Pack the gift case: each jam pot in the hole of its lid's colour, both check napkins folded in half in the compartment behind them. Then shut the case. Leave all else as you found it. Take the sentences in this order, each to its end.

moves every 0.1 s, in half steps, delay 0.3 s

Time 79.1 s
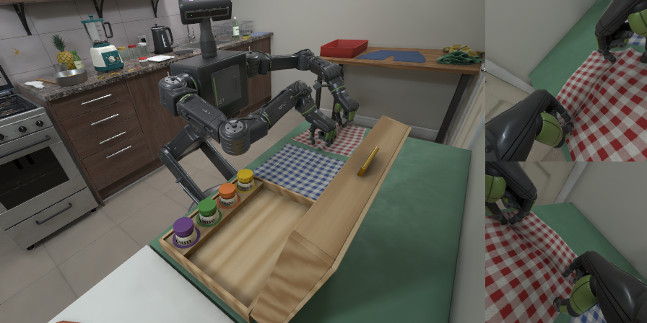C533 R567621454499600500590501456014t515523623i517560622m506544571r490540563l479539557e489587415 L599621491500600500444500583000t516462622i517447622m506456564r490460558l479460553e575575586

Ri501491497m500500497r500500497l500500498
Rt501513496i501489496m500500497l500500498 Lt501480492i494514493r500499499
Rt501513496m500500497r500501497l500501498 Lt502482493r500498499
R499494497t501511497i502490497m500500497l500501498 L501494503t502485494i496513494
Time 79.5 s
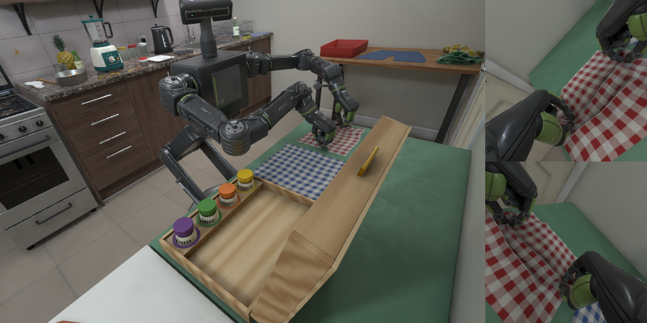C533 R568622454499600500590501456000t517539620i517554621m506544567r490540560l479540554e488587415 L599621491500600500444500583000t516460622i523448623m506455563r490459557l478458551e575574586

R497482497t501509497i502491497 L500482500t501487496i494510496
R497464497t500508498i501491498m500501498r499501499l500501499 L500464500t502489496
R496448501l500501499 L498448499t506490497
R497434501r500502499e511460500 L496434501i502511496
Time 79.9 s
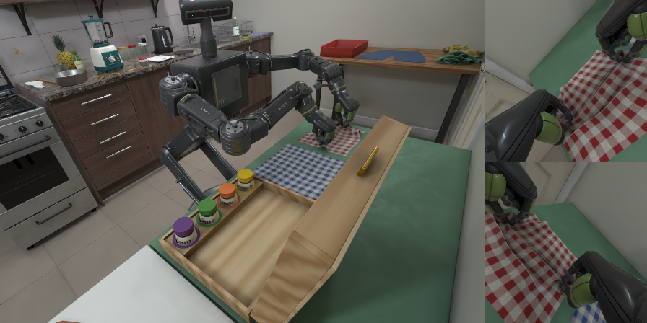C533 R568620453499600500590501456000t517540621i517554622m506544564r490541557l478541552e489586415 L599620491499600501444499583000t510459622i517447623m506455563r490457556l478458551e575574586

R497430501 L496430501
R498442499 L498442499t506490497
R498462499 L499460497i501510496
R498478499 L498478499
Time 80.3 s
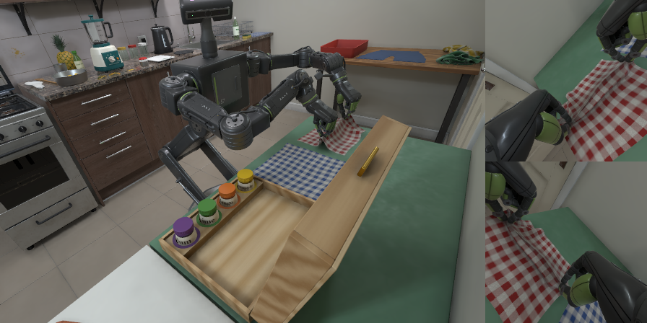C533 R568608454499600500590501456000t516540622i517554623m506545563r490542556l478542551e490579415 L599607491500600500444499583000t511460622i517448624m506455563r490457556l478458551e575571586

R498488499 L498486499
R498494499t500508498
hold
hold
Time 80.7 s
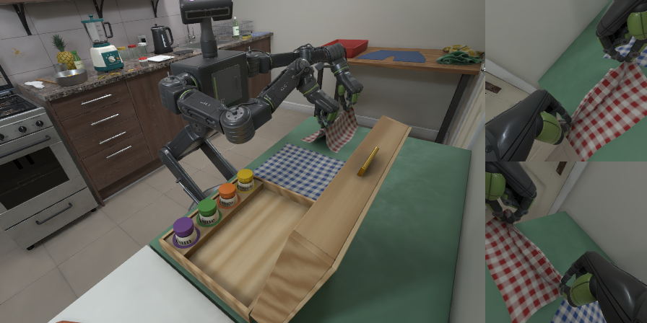C533 R568603453499600501590501456000t516540622i517554623m506545563r490543556l478542551e491576415 L599602491500600501444499583000t510460622i517448624m506455563r490457556l478458551e576569585

Rt500508497i501492497 Li502509496
hold
R496486501 L497486501
R496464501 L497464501
R497440501 L498440499t505490497
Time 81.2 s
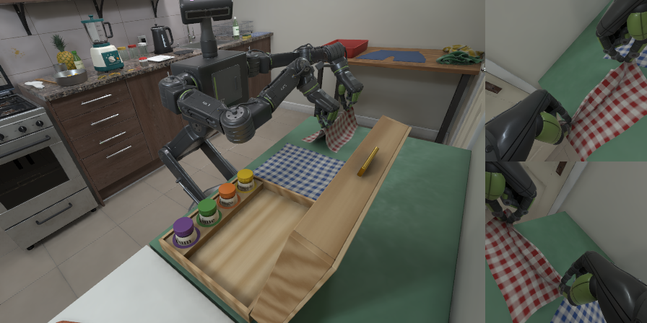C533 R568602453499600501590501456000t516540623i517554623m506545563r490543556l478542551e491576415 L599602491500600501444499583000t511460622i518448624m506455563r490457556l478458551e576569585

R498422499e508432501 L498420499
R497420497e504424501 L496418499e506484489
R497436497e501440503 L496434499e504474482
R498460499500500500500e501464504 L496460499
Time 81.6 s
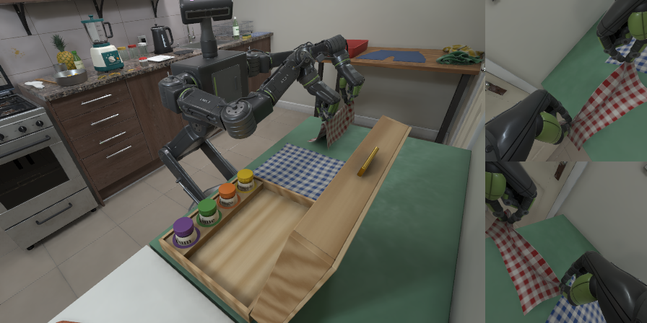C533 R568591454499600501590501456000t516540623i517554623m506545563r490543556l478542551e492568415 L599591491500600500444499583000t511459623i518447624m506455563r490457556l478458551e577566583

L498480499
R497492501
hold
hold
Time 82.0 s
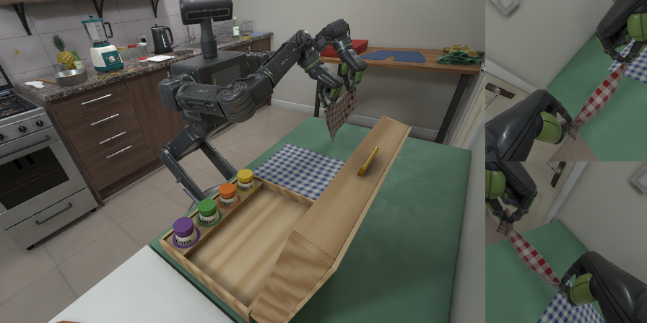C533 R568582453499600500590501456000t516540623i517554623m506545563r490543556l478542551e492559416 L599581491500600500444499583000t511459623i518447624m506455563r490457556l478458551e578562580

R496498499
hold
B500495500
B499484500
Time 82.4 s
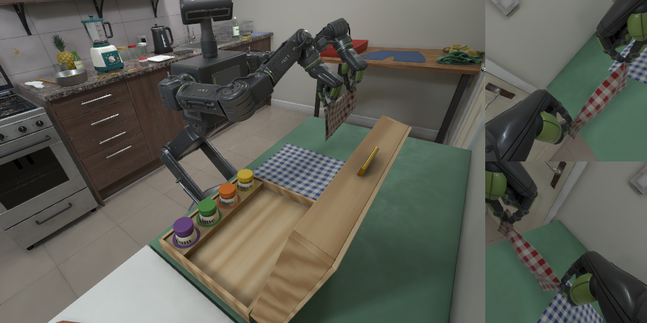C533 R568582454499600500590501456000t516540623i517554623m506545563r490543556l478542551e492559416 L599581491500600501444499583000t511459623i518447624m506455563r490457556l478458551e578562580

B498471500
B497460500
B496450500
B496443500
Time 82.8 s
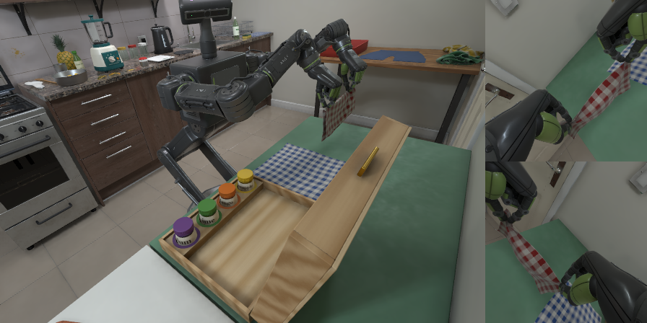C533 R564582450499600500590501456000t516540623i517554623m506545563r490543556l478542551e488559411 L596582487499600500444499583000t511459623i518447624m506455563r490457556l478458551e573562576

B496438499
B495436499
B495436500
B496438500
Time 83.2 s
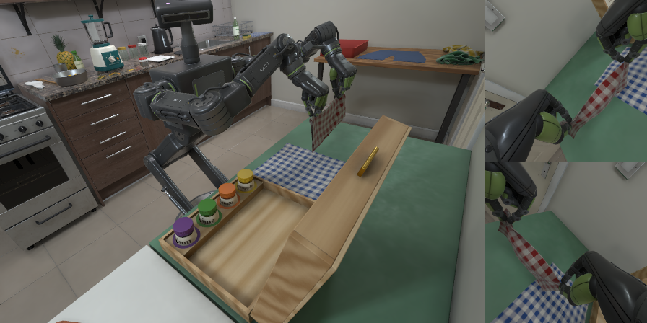C533 R547582431499600501590501456000t516540623i517554623m506545563r490543556l478542551e471559393 L578581469500600501444499583000t511459623i518447624m506455563r490457556l478458551e557562558

B496443500
B496450500
B497460500
B498470500
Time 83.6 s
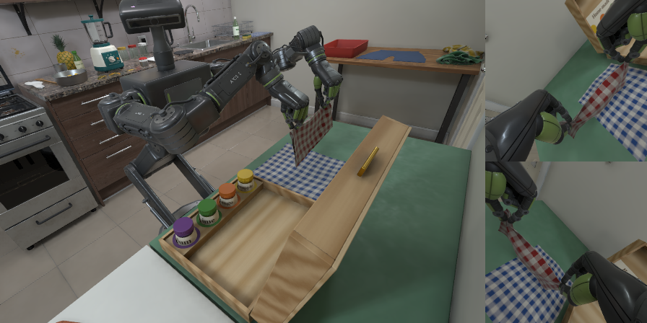C533 R528582412499600501590501456000t516540623i517554623m506545563r490543556l478542551e453559374 L560581449500600501444499583000t511459623i518447624m506455563r490457556l478458551e539562539

B499482500
hold
hold
hold
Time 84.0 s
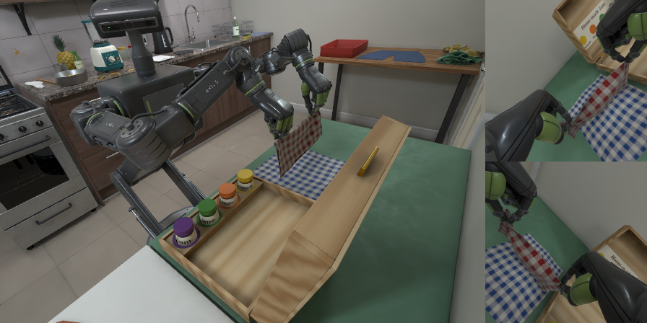C533 R519582401499600501590501456000t516540623i517554623m506545563r490543556l478542551e444559364 L550581439500600501444499583000t511459623i518447624m506455563r490457556l478458551e529562529

hold
hold
hold
hold
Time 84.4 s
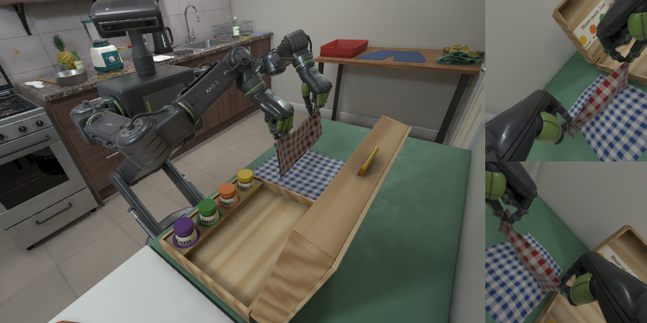C533 R520582403499600500590501456000t516540623i517554623m506545563r490543556l478542551e444559365 L551581440499600500444499583000t511459623i518447624m506455563r490457556l478458551e529562529

hold
hold
hold
hold
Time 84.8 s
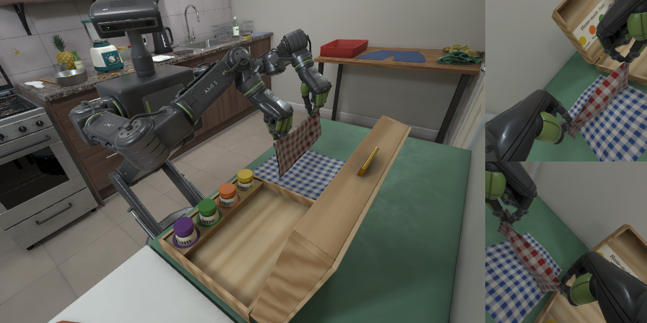C533 R519582402499600501590501456000t516540623i517554623m506545563r490543556l478542551e444559364 L551581439500600501444499583000t511459623i518447624m506455563r490457556l478458551e529562529

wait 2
R496498475 L494498475
R493498447 L491498448
R491500418500498500500 L489498418
R489502400 L489498399500498500500
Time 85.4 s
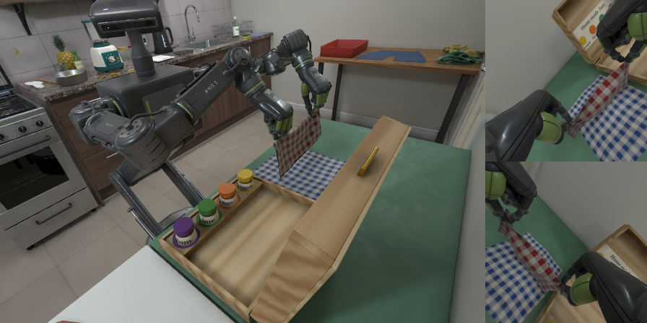C533 R519582402499600500590501456000t516540623i517554623m506545563r490543556l478542551e443559363 L551581439500600500444499583000t511459623i518447624m506455563r490457556l478458551e530562527

R488500390 L486500389
R488500390499498497500 L486500391499498497500
R488500390 L486500391499498497500e499486402
R488500390 L486500391
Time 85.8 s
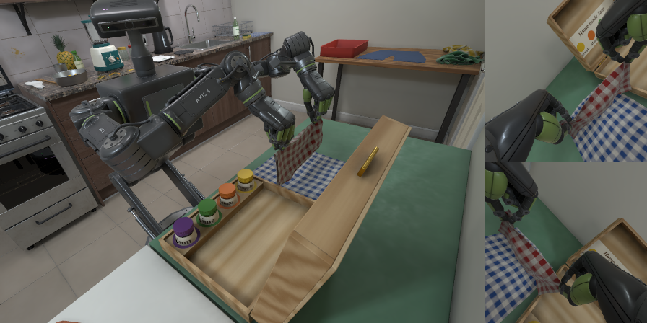C533 R518582383499600501590501457000t516540623i517554623m506545563r490543556l478542551e434562355 L549581421499600501444499583000t511459623i518447624m506455563r490457556l478458551e533561508

R488500392500498500500 L486500391498498499500
R484502395 L482504394
R480506402 L477506403499498497500
R475508410498500499500 L472508412
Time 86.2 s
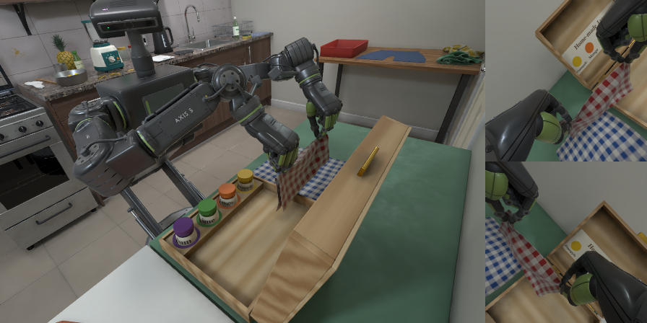C533 R515583359500600500591500458000t516540623i517554623m506545563r490543556l478542551e425564349 L546582397500600501443499582000t511459623i518447624m506455563r490457556l478458551e532558486

R469510419 L469510419
R467512425e464504483 L469514427
R467516431e466502484 L467516433
R468516435 L465516437
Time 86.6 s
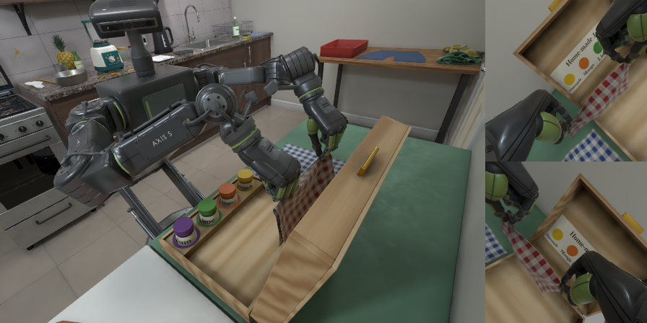C533 R511585338500600500591500459000t516540623i517554623m506545563r490543556l478542551e418566345 L542584376500600501442499581000t511459623i518447624m506455563r490457556l478458551e525557467

R465520449 L466520447
R464524464 L466526465e476506466
R467532492 L467534492e498510495
R471538517 L468536518
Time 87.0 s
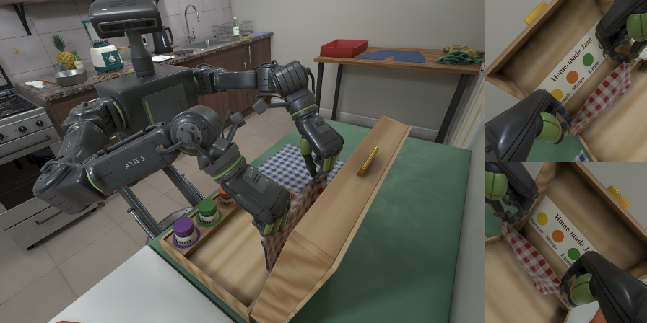C533 R503589323500600500591500458000t516540623i517554623m506545563r490543556l478542551e410568342 L535588361500600501442500581000t511459623i518447624m506455563r490457556l478458551e517558454

R470540532 L468538531
R465540532 L465538532
R461540531 L463540532
R461540531 L463540532
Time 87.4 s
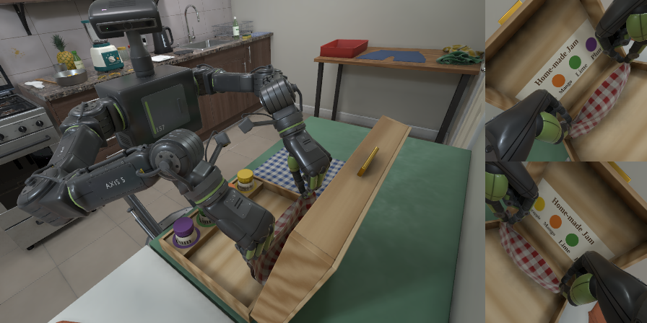C533 R496596322500600500591500458000t516540623i517554623m506545563r490543556l478542551e402573340 L528596360501600500442500581000t511459623i518447624m506455563r490457556l478458551e519561456

R463540533 L463540533
R465538534 L463540533499500502500
R463538533 L463540533
R463538532502498501500 L463538532
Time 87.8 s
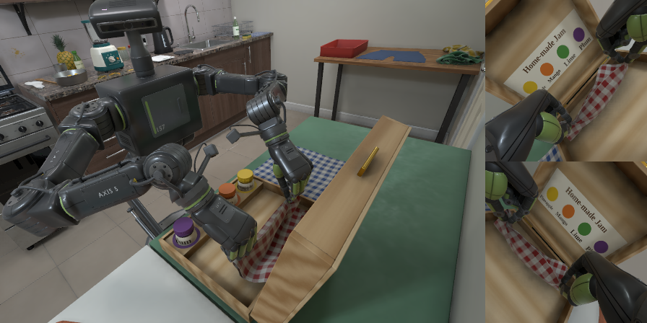C533 R488606328500600499591500458000t516540623i517554623m506545563r490543556l478542551e392578339 L520605366501600500442500581000t511459623i518447624m506455563r490457556l478458551e523567461

R469534527 L469532527
R475526523 L475526523
R486514514 L486514514e502502505
hold
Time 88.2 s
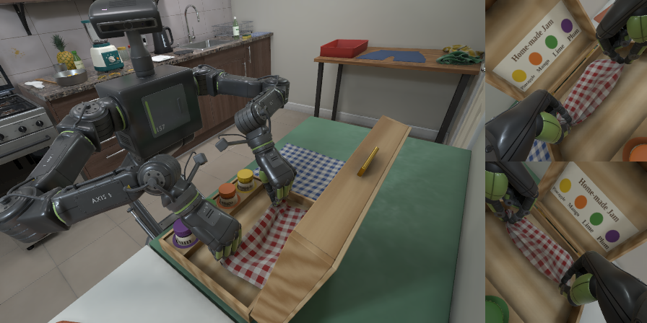C533 R481614335500600500591500459000t516540623i517554623m506545563r490543556l478542551e383582339 L512613373500600500442500581000t511459623i518447624m506455563r490457556l478458551e525572465

R499498502
hold
hold
hold
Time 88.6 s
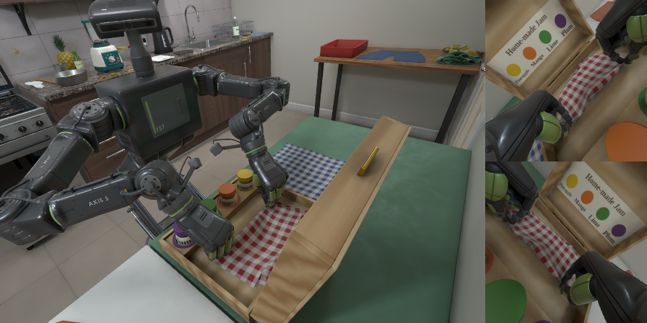C533 R478617337500600500591500459000t516540623i517554623m506545563r490543556l478542551e382582340 L510616375500600500442500581000t511459623i518447624m506455563r490457556l478458551e525572466

R501496503 L501498504
R502496505
hold
hold
hold
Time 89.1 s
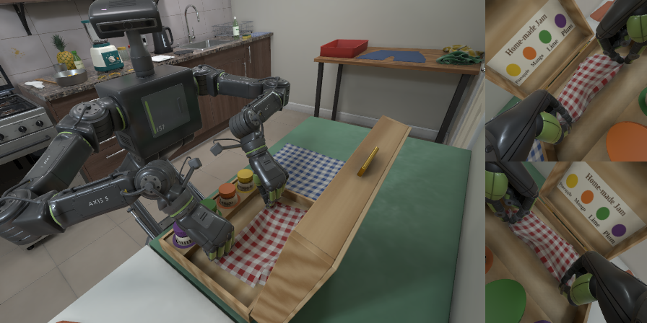C533 R479617337500600500591500459000t516540623i517554623m506545563r490543556l478542551e382582340 L510616375500600500442500581000t511459623i518447624m506455563r490457556l478458551e525572466

hold
R497496503t500505498i501495498m500500501 L498496506t505494498i500506498m500500501r500500501
R494496506t499490502i499509502m500499505r500499502l500499501 L495494509t504509501i498491501m500502503r500501502l501501503
R493494508t499474502i498525502m500499510r500498505l500499504 L493492508t504526502i497474502m500500506r500501505l501503505
R493492508t499469502i498530502m500500507r500498509l501498505 L493492508t503531502i498468502m500501506r500502505l500502504
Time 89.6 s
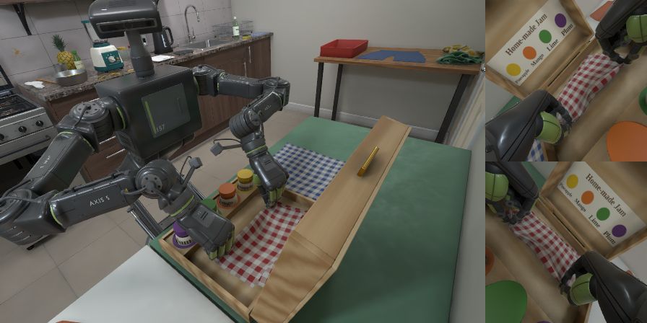C533 R479617337500600500591500459000t516540623i517554623m506545563r490543556l478542551e382582340 L509616375500600500442500581000t511459623i518447624m506455563r490457556l478458551e525572466

R492490510m500500503 L493490508i499477500m500500505
R493482508m500500503l500499502e494488498 L493484508m500500506r500500502l500500502
R499460502r500500502l500500502e501482496 L499462502r500500502
R508438496l500500502e517476495 L508440496
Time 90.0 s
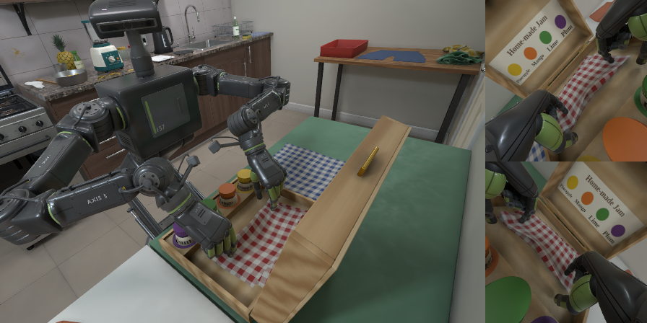C533 R477616339500600500591500459036t515512625i515582626m506544571r490540564l479540556e380582340 L508615376500600500442500581036t515488625i515417626m506457570r490459561l478461556e525572467

R519424500 L517426500r500500502l500500502
R529422513l500500502 L526422509r500500502
R542442543500502500500 L544442539
R556470571 L557468567500502500500r500501501l501500501
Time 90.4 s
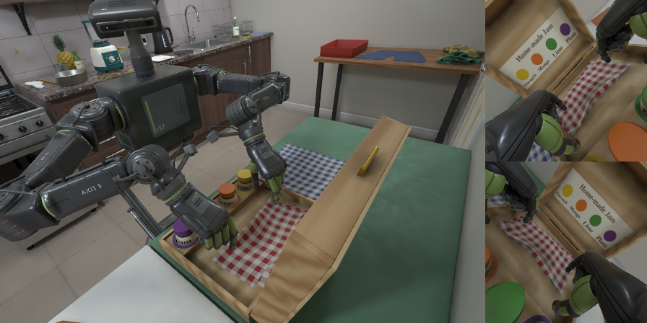C533 R478605338500600500591500459041t515508625i515585625m506544574r490540566l478540558e384577339 L509604376500600500442500581042t515492625i515415625m506456574r490459564l478461558e525566467

R563492586l501499501 L564490584r500501501e531498587
R563502590 L562502590
R559506591e584496521 L562506590
R560506589500502500500e582492525 L560508587502502501500
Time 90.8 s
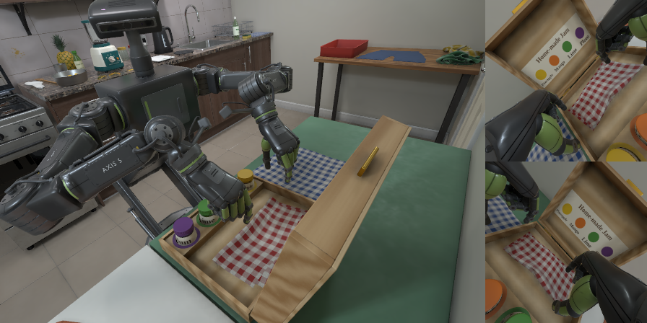C533 R490597351500600500591500458041t515508625i515585625m506544574r490540566l479539560e399575340 L520596388500600500442500582042t515492625i515415625m506456574r490460565l479461559e531563480

R560506589 L560506587
R560506589 L562508590
R560506589 L562508588
R560508589500502500500 L560506587500502500500
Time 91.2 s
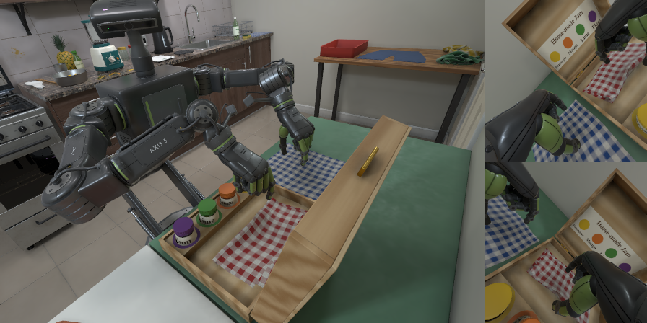C533 R503599370499600500590501457041t515508625i515585625m506544574r490540566l479539560e417574345 L534598407500600500443500582042t515492625i515415625m506456574r490460566l479461559e534566501

R560508589 L560508587e484502586
R557510584 L558510582e481500578
R547526570 L547528570
R534544553 L534546553
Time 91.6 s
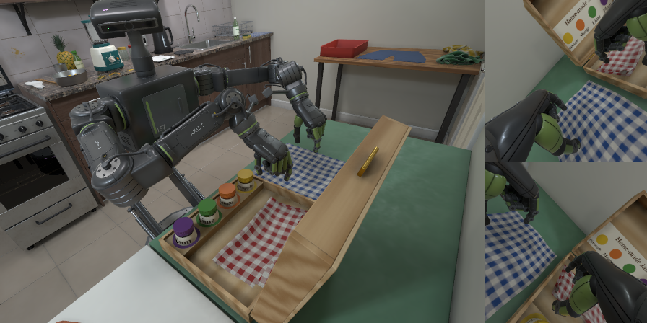C533 R517601389498600500590502456041t515508625i515585625m506544574r490540566l479539560e435574356 L547600426500600500444500583042t515492625i515415625m506456574r490460566l479461559e532568521

R519546530501502498500 L520544528
R505534510 L506532508
R498518499501500498500 L498518499
R496510501 L496508499
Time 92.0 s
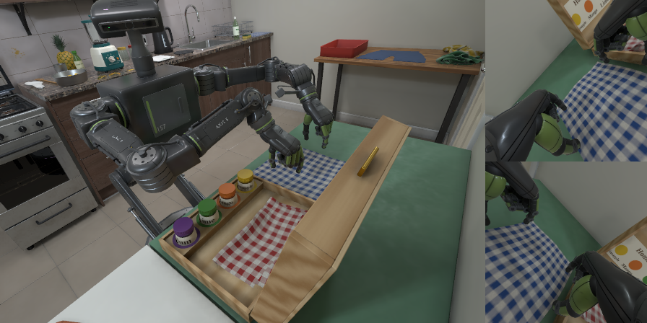C533 R526609401498600500590501456041t515508625i515585625m506544574r491540566l479539560e444577365 L556608437499600500444500583042t515492625i515415625m506456574r490460566l479461559e528570531

R497504501 L497502501
hold
hold
hold
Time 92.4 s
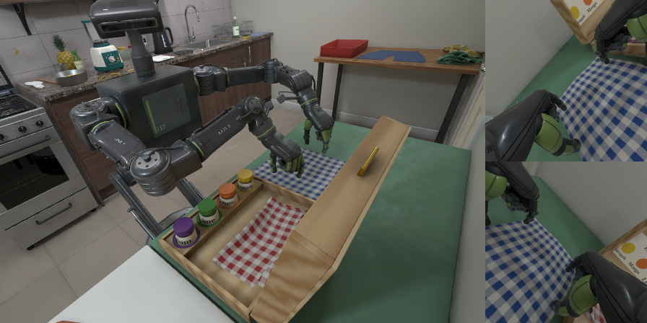C533 R526613401499600500590501456041t515508625i515585625m506544574r491540566l479539560e444579366 L556612437500600500444500583042t515492625i515415625m506456574r490460566l479461559e528571532

hold
hold
R496496499 L496498499
R495496496 L495498496
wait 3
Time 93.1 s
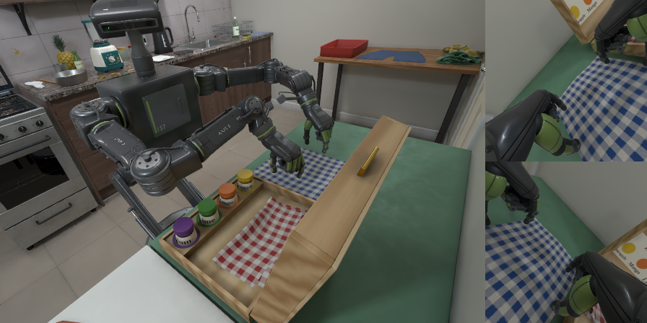C533 R526612401499600500590501456041t515508625i515585625m506544574r490540566l479539560e444579365 L556612437500600500444500583042t515492625i515415625m506456574r490460566l479461559e528571532

R497514501 L497512503
R497528501 L497526503
R497536501500498500500e494514498 L497536503
R498534499 L497534503
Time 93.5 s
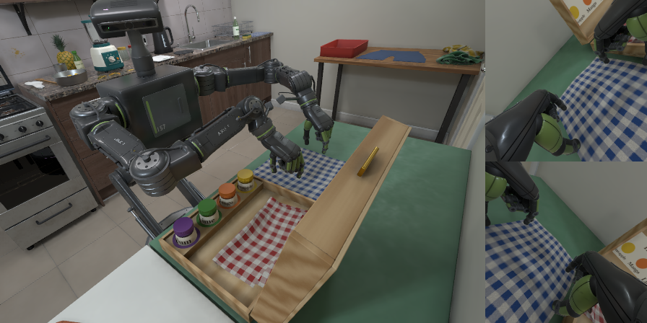C533 R526614401499600500590501456041t515508625i515585625m506544574r490540566l479539560e444579365 L556613437500600500444500583042t515492625i515415625m506456574r490460566l479461559e528572532

R498528499 L497528501
R497520501 L496520501
R496512501 L496510499
Ri501501500 L497508501502500501500
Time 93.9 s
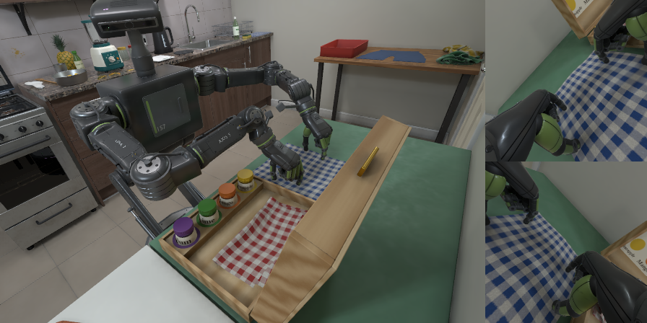C533 R526621401499600500590501457041t515508625i515584625m506544574r490540566l479539560e443583365 L556620438499600500444500583042t515492625i515415625m506456574r490460566l479461559e528574533

Rt501500500
Lt502500500
Rt501504500i501495500 Lt501496500i500506501
R498510499i500495500 Li500506500
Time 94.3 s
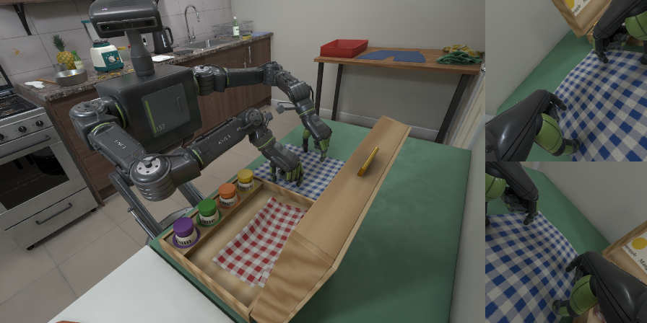C533 R526621401499600500590501456041t514508624i515585625m506544574r490540566l479539560e443583365 L555620438500600500444500583041t514492624i515416625m506456574r490460566l479461559e528574532

Li500505500
Ri500495500
Li500499500
hold
Rt501506500i501494500l500500499 Lt501496500
Rt502516499i502484499m500500498r500500497l500500498 Lt501496500
Rt503527496i503474496m500500497l500500497 Lt501496500
Rt503530495i503472494m500500497r500500497
Rt503530494i502478494m500500497r500500497l501501497 Lt501500500i500501500
Rt502525494i501487496m500500497 Lt501490500i501511500m500500499r500500499l500500499
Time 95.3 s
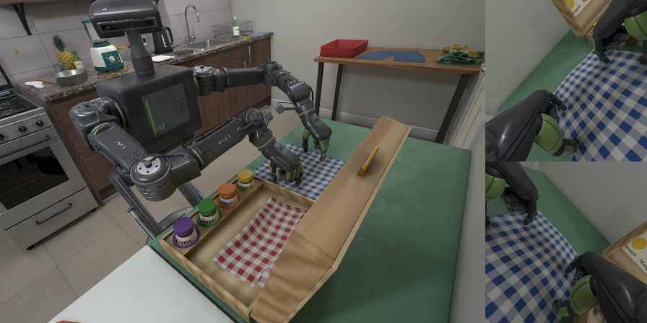C533 R525621401499600500590501457029t514514624i516572625m506544572r491540564l479539558e443583365 L555620438500600500444500583040t514491624i515415625m506456574r490460566l479461559e528574532

Rt499488503i497511505m500500504r499500504l500500503 Lt502479498i502522498m500500497r500500497l500500497
Lt503471495i503529495
Rt499498502i499504503m500500503r500500503l500500502 Lt503472494i503527494m500500497r500500497l501500497
Rt501512497i502488496m500500497r500501498l500501498 L498508499t502474493i502520494m500500497r500500497l501499498
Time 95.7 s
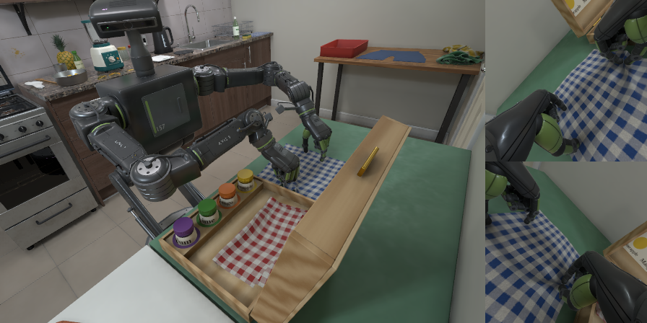C533 R525622401499600500590501457000t516537621i517554621m507543570r490540562l479539556e443583365 L555620438500600500444500583033t514487624i515420625m506456573r490460565l479461558e528574532

Rt502522493i504479492r500500497 Lt502481495i501512497m500500497l501499498
Rt502523492i503481492m500500497r500500497l501500497 Lt501488497i501509498m500500497r500500497l500500498
Rm500500497r500500497l501500498 Lt501488497i501510497m500500497l500500498
R500498500m500500497r500500497l501500498 L500498500t501486495i501513495m500500497r500499497l500500498
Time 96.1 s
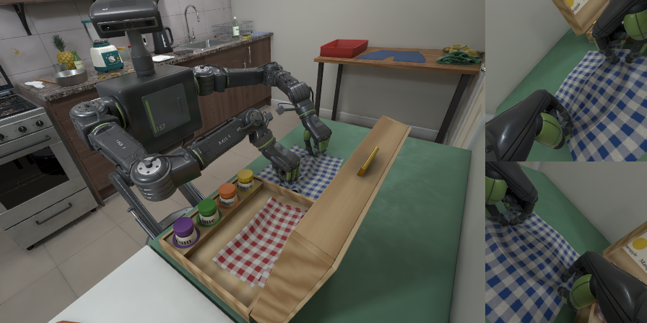C533 R525622401499600500590501457000t516536622i518551621m507543571r490540564l479540557e443583365 L555621438499600501444499583000t516461620i518446620m507456569r491460561l479460555e528574532

R499500497t503520492i503486493m500500497r500500497l500500498 Lt501485495i502514495m500500497l500499498
R499500497t502520492i503484493m500500497r500500497l500500498 L500500500t502484494i503516494m500500497
Rm500500497l500500498 Lt502483493m500499498r499499499l500499499
Rt502521492m500500497r500501498l500501498 Lt502481493i503517493l500499499
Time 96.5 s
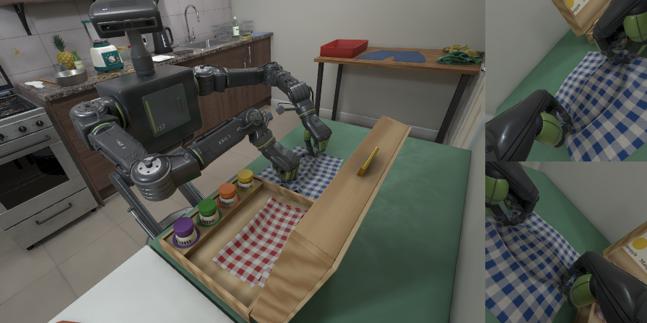C533 R526621401499600500590501457000t515538622i517551622m507544567r490540560l479540554e443583366 L556621438499600500444499583000t516460621i517446622m507456565r491459558l479460552e528574532

Ri503483492m500501498 Li502518492m500499499r499499499
R497494497t502519493i502486494r500501499l500501499 L498496499t501484494i502515494r500499499
R499484497t502517494i502487495m500501499r499501499l500501499 L499484502t502485495i503514495
R498468499t502512496i499490496 L497468501t501486495i502513495r500499499
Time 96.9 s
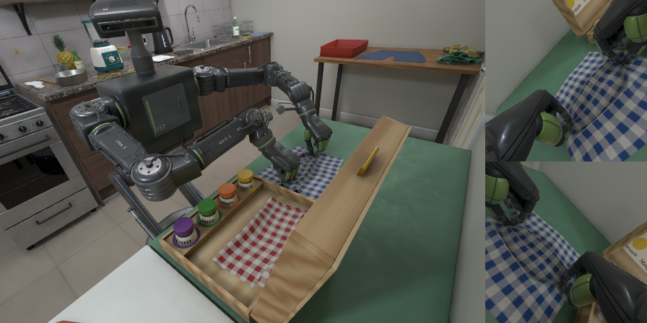C533 R526621401499600500590501457000t515538623i517551623m507544564r490541558l479541552e443583365 L555621438499600500444499583000t516461622i517447623m507455563r490458557l478458551e528574532

R497454501t502510496i497491496r500501499 L496454501t501487495i502512495
R496444501t503510497r500502499 L496442499t501488496i501512495
R496436501i501491496 L499432497i502511495
R497442501t502500502i498502502m499499511r500498510l501497509 L498440499t501489496i502511496
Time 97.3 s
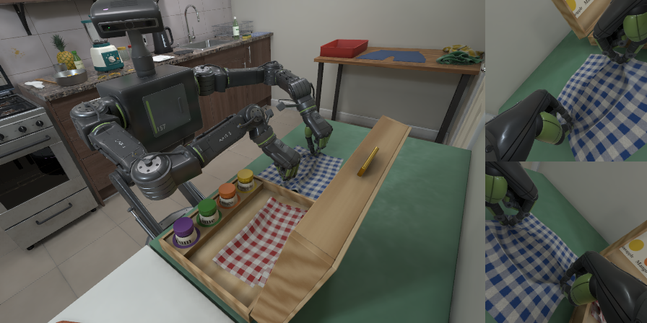C533 R526616401499600500590501456000t513541622i518550623m507545563r490542557l478542551e443580365 L556616438499600501444499583000t515460623i517447624m507455562r490457556l478458551e528573532

R498458499 L498458499
R498474499t502502501i500500501 L498474499i502511496
R498486499t502503499i500498499m500500503r500500502l500500502 L498486499
Rt502509497i501491497m500500499r500500498l500501498 L498492499t501490497
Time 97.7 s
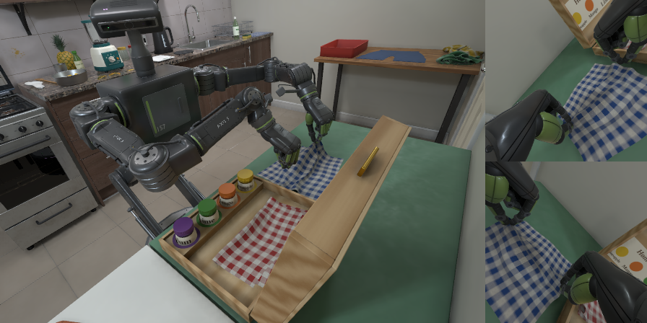C533 R526605401499600500590501457000t513540624i517552625m506543571r490540564l479539558e445575366 L556604438499600501444499583000t515460623i517446624m507455562r490457556l478458551e528570531

R498496499t502506498i501494498m500500497r500500497l501500497
Rt502504499i501496499r500500497l501500497
Rm500500497r500500497l500500497
Ri500497499m501500497 L498496499t501489496
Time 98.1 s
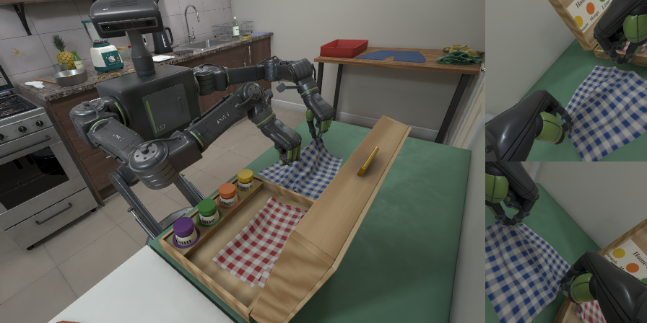C533 R526603401499600500590501457000t514541624i517551625m506544572r490540564l479539558e445574366 L556602438499600501444499583000t515460623i517446624m507455562r490457556l478458551e529569531

R497496501t501504499i500497499r500501498l500501499 L497494501
Rl500501499
R497496501 L497494501
hold
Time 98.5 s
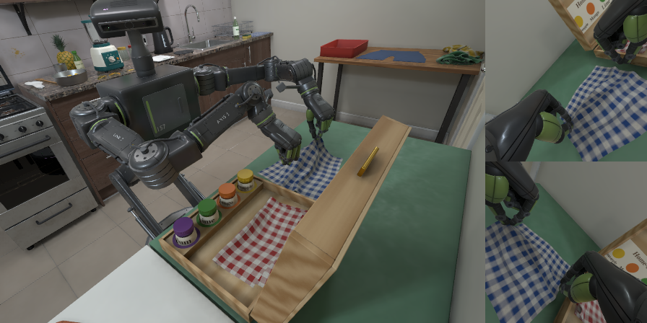C533 R526603401499600500590501457000t514541624i517552625m507544569r490540561l479539555e445574366 L556602438499600501444499583000t515459623i517446624m507455562r490457556l478458551e529569531

hold
Rt502503499 L496498499
hold
R496498501i501498499
hold
R498500499t501502499i500499500
